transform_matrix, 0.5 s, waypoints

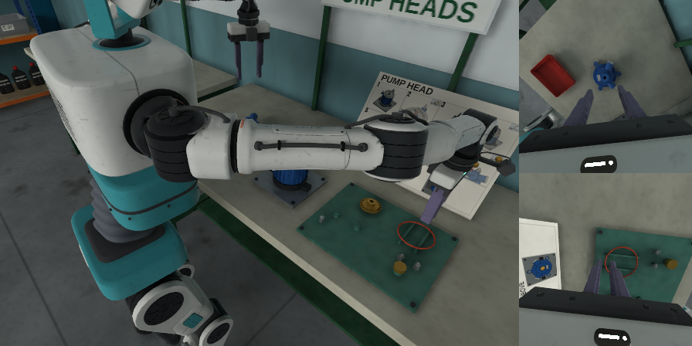R 583 -457 51, 0 0 -100, -100 -9 0, 19. L 530 233 216, 0 0 -100, 93 -36 0, 60. Base. Camera -101 -614 625, 49 61 -63, 78 -62 1
right matrix: 0.087 -0.996 0.002 0.583 -0.996 -0.087 0.004 -0.457 -0.004 -0.003 -1.000 0.051; gripper: 0.019
left matrix: 0.365 0.931 0.003 0.530 0.931 -0.365 0.001 0.233 0.002 0.002 -1.000 0.216; gripper: 0.060
base: 0.000 0.000 0.000

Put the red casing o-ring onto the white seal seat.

right matrix: 0.085 -0.996 0.004 0.583 -0.996 -0.085 0.001 -0.457 0.000 -0.004 -1.000 0.018
left matrix: 0.365 0.931 0.002 0.530 0.931 -0.365 0.001 0.233 0.002 0.002 -1.000 0.216
